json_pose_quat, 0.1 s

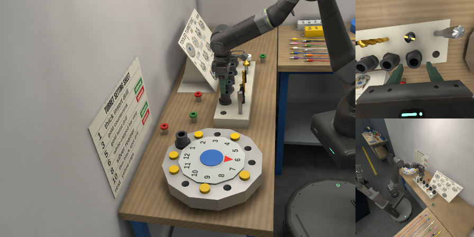R 499 -257 127, 1 1 -100, 41 91 1, 60. Base. Camera 781 919 895, -5 -80 -60, -98 16 -13
{"arm": {"position": [0.499, -0.257, 0.127], "rotation": [0.003, 0.207, 0.978, 0.004], "gripper": 0.060}, "base": [0.000, 0.000, 0.000]}

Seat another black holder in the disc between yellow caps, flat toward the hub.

{"arm": {"position": [0.496, -0.260, 0.121], "rotation": [0.002, 0.208, 0.978, 0.002]}}
